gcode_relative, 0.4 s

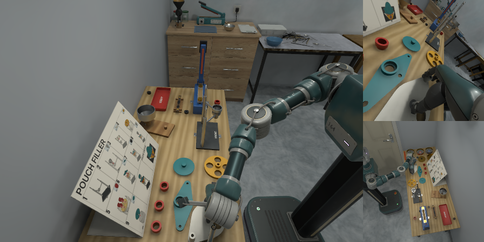R 526 122 34, 0 -1 -100, -17 -98 1, 88, tips 16 -3 125, 21 91 128, 3 108 124, -13 97 121, -27 93 108. Base. Camera 639 461 734, -3 -76 -65, -100 3 0

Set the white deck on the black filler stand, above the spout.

G91 G1 X-0.9 Y-3.1 Z62.3 A0.5 B0.0 C0.0 S73.0
M100 (thumb) -0.6 -1.6 -0.1
M100 (middle) 0.7 1.3 0.9
M100 (ring) -0.2 -1.8 -0.1
